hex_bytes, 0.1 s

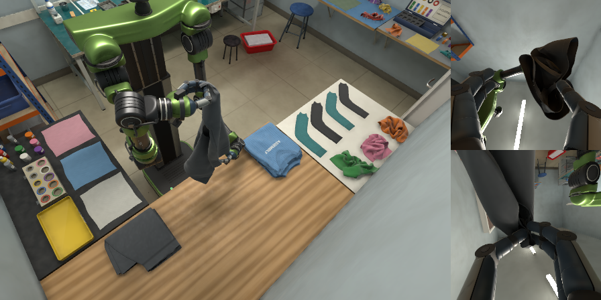R -28 539 563, 56 21 80, -82 0 57, 0, tips 0 -6 142, 12 11 146, -12 10 146. L 19 1117 682, -79 -46 -40, 55 -25 -80, 103, tips 0 61 146, 12 -59 147, -12 -59 147. Base. Camera 2160, 6 84 54, 100 -7 0

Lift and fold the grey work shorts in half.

800800800800800800FFF8008008008008008008008008008098108137F27FD7CB2E88008008008007EE802800800800800800800
